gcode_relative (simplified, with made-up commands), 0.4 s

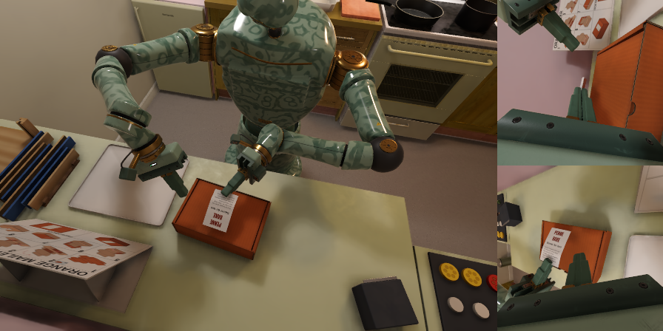R 678 -103 153, 19 50 -84, 35 -84 -42, 0. L 634 -1 130, 91 -38 -15, -14 6 -99, 0. Base. Camera 929 125 711, -56 -13 -82, -28 96 4

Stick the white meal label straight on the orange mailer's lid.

T2 G91 G1 X-2.1 Y-14.3 Z-6.3 A0.0 B0.0 C0.0 S0.0
